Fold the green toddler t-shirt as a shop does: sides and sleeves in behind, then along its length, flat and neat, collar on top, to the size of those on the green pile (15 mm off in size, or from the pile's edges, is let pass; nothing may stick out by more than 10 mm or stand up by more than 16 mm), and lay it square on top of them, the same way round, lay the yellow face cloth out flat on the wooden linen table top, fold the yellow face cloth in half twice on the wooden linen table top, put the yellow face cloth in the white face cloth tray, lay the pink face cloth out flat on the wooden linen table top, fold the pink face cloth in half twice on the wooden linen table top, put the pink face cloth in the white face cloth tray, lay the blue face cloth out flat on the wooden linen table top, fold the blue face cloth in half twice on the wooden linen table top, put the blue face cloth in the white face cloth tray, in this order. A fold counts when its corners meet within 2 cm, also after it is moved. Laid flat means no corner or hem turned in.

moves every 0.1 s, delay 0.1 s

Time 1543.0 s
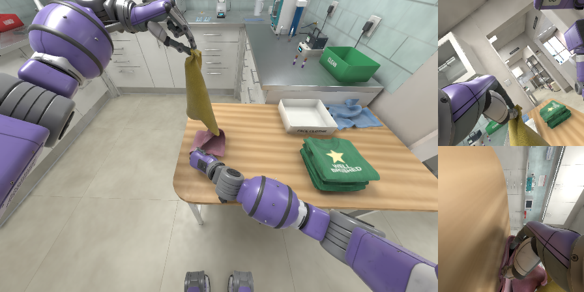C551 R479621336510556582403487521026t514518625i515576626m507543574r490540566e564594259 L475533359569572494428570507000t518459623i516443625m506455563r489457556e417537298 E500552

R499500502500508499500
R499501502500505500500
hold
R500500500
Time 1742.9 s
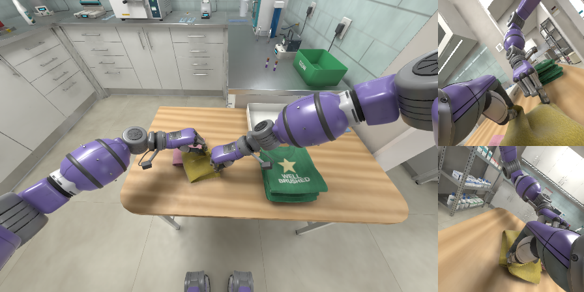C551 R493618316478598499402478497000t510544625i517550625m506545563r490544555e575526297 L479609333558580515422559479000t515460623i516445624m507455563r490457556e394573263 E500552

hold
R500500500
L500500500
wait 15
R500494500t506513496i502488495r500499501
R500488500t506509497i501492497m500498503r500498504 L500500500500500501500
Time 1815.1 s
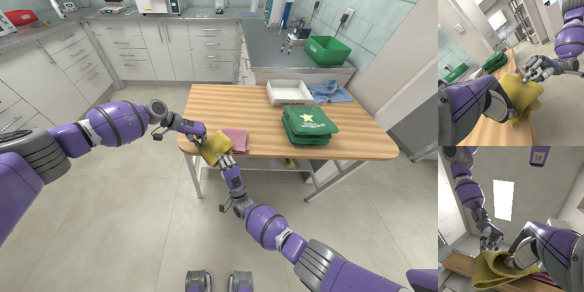C551 R494622334456500590500400500000t515537625i516555626m506543574r490540566e551602246 L475619348518598502403518486000t515460624i517450625m506455563r490457556e406555288 E500552

Ri501493498
R500501500t500508499i501496499
Rt500508497i501492497
Rt501513496i502488496m500500497r500500497
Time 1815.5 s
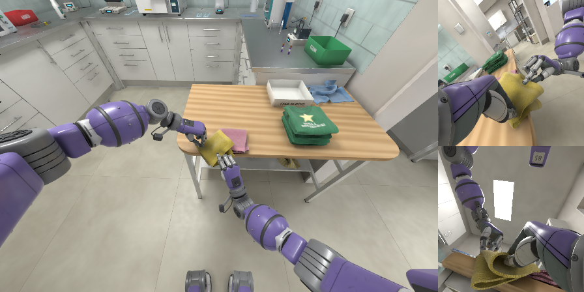C551 R494622334456500590500400500000t515537626i516555626m506543574r490540566e551602246 L475619348518598502403518486000t515460624i517450625m506455563r490457556e406555288 E500552

Rt501514495i502486495
Ri502488496m500500497r500500497
R499499499500501500500m500500497r500500497
R498499498500502500500m500500497
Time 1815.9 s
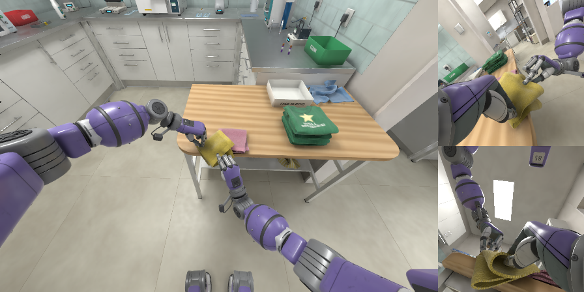C551 R494622334456500590500400500000t515536626i516553626m506544571r490540563e551602246 L475619348518598502403518486000t515460624i517450625m506455563r490457556e406555288 E500552

R498499496500503500500m500500497r500500497
R498499495501504500500m500500497r500500497
R498498495501504500500m500500497
R497498496500504499500m500500497r500501497
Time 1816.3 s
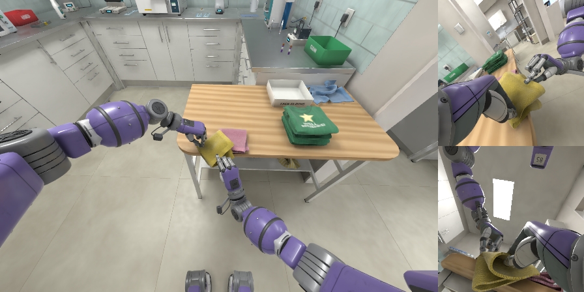C551 R493621332460500592500400500000t515536626i516553626m506544567r490540559e550602244 L475619348518598502403518486000t515460624i517450625m506455563r490457556e406555288 E500552

R497499496500503499500m500500497
R497500495500502500500m500501498
R498500496500502500500r500501499
R498501496500503500500m500501499r500502499
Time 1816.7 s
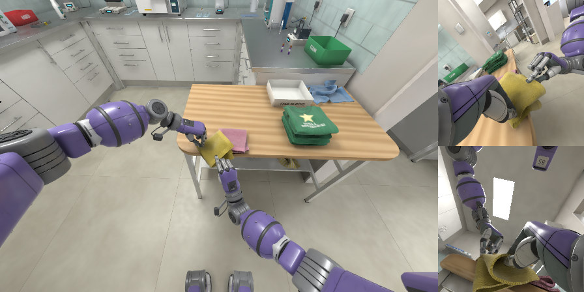C551 R492621330464500593500400500000t515536626i516553626m506544563r490541556e549603241 L475619348518598502403518486000t515460624i517450625m506455563r490457556e406555288 E500552

R498501496500503500500
R498501495
R499500496500502500500
R498500496500503500500
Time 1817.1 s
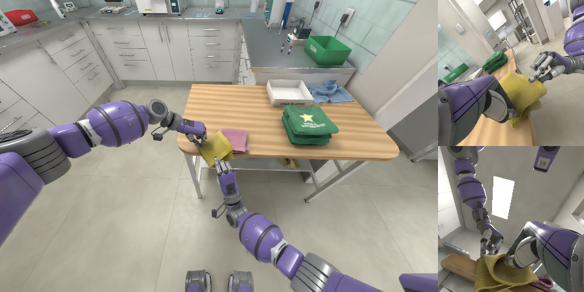C551 R492621329467500594499400500000t515536626i516553626m506545563r490543556e547604239 L476619348518598502403518486000t515460624i517450625m506455563r490457556e406555288 E500552

R498500497
hold
R500500499
hold
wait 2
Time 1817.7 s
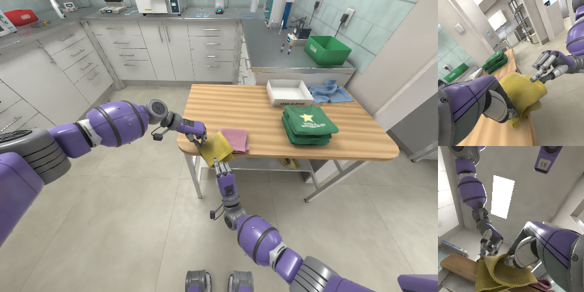C551 R491621328469500595500400500000t515536626i516553626m506545563r490543556e546604238 L475619348518598502403518486000t514460624i517450625m506455563r490457556e406555288 E500552

R500499499500501500500
R499498498
R499497496500501501500e502500498
R499497496500501501500e503500498
R499498497500502500500
